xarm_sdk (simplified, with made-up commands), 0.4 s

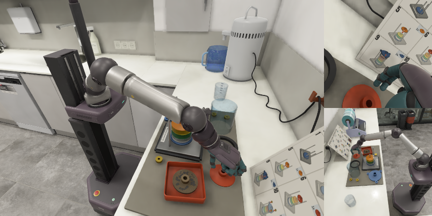R 760 -236 58, 3 0 -100, 100 -3 3, 56, tips 15 11 125, 24 82 126, 7 83 125, -10 40 66, -21 39 60. Base. Camera 689 -626 567, -29 76 -57, 94 33 -5
arm.set_servo_cartesian([760.4, -236.0, 58.0, 178.2, -0.2, 88.1])
arm.set_gripper_position(497)
arm.move_thumb(15.2, 11.2, 124.6)
arm.move_index(23.8, 82.0, 125.7)
arm.move_middle(6.7, 82.5, 125.2)
arm.move_ring(-9.9, 40.0, 65.8)
arm.move_little(-21.5, 38.7, 59.8)
base.move(0.0, 0.0, 0.0)

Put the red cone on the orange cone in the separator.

arm.set_servo_cartesian([760.5, -234.5, 57.3, 178.3, -0.2, 88.1])
arm.set_gripper_position(500)
arm.move_thumb(15.3, 11.3, 124.6)
arm.move_middle(6.6, 82.6, 125.1)
arm.move_ring(-9.9, 40.0, 65.7)
arm.move_little(-21.2, 38.6, 59.9)
base.move(0.2, -0.1, 0.0)
